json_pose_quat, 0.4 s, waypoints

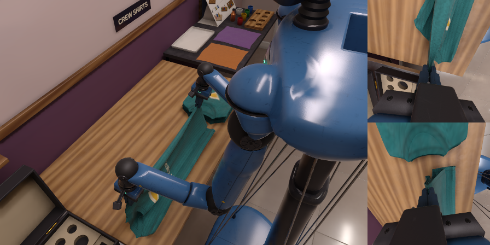R 461 -298 184, 15 0 -99, -99 0 -15, 5. L 460 320 183, 15 0 -99, -99 0 -15, 7. Base. Camera -8 702 1144, 35 -62 -70, -89 -46 -3
{"right": {"position": [0.461, -0.298, 0.184], "rotation": [0.052, -0.706, 0.704, -0.054], "gripper": 0.005}, "left": {"position": [0.460, 0.320, 0.183], "rotation": [0.052, -0.706, 0.705, -0.051], "gripper": 0.007}, "base": [0.000, 0.000, 0.000]}

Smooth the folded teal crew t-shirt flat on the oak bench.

{"right": {"position": [0.479, -0.298, 0.168], "rotation": [0.041, -0.706, 0.705, -0.045], "gripper": 0.006}, "left": {"position": [0.478, 0.319, 0.167], "rotation": [0.044, -0.706, 0.706, -0.045], "gripper": 0.006}}
